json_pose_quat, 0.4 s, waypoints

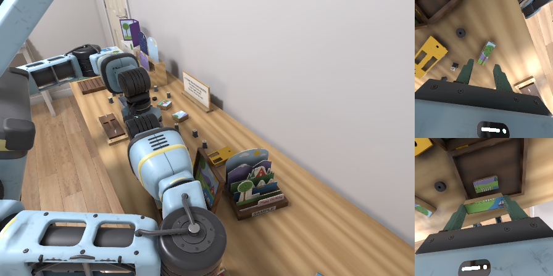R 399 -119 72, 1 -1 -100, -16 -99 0, 82. L 446 64 118, 0 0 -100, -63 78 0, 45. Base. Camera 277 -610 605, 41 69 -59, 85 -53 -4
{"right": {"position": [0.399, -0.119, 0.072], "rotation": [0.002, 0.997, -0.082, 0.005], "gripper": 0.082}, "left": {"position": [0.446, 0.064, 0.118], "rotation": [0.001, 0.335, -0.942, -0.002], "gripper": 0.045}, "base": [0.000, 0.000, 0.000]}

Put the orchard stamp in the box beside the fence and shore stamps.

{"right": {"position": [0.399, -0.119, 0.071], "gripper": 0.072}, "left": {"position": [0.446, 0.064, 0.081], "rotation": [0.001, 0.217, -0.976, -0.003]}}
